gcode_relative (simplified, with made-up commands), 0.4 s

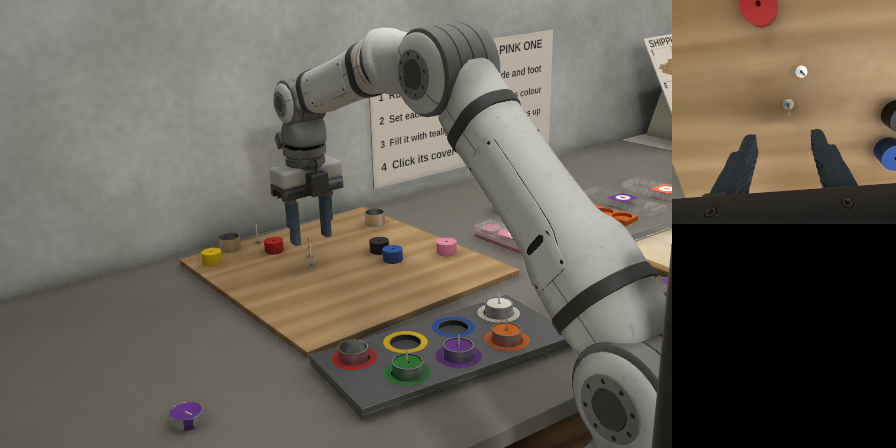R 723 -14 80, 1 0 -100, -1 -100 0, 48. Base. Camera -315 558 529, 81 -48 -35, -53 -84 -6

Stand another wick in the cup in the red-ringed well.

G91 G1 X14.7 Y-5.7 Z-8.7 A0.1 B0.5 C0.0 S48.1
